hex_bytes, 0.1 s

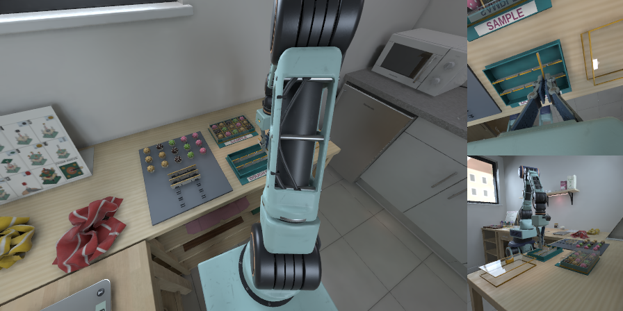R 140 549 540, 1 100 -1, 92 0 39, 2. Base. Camera 626, 0 75 66, 100 0 0

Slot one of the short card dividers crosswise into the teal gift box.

8028258328048077CDFFF800800800
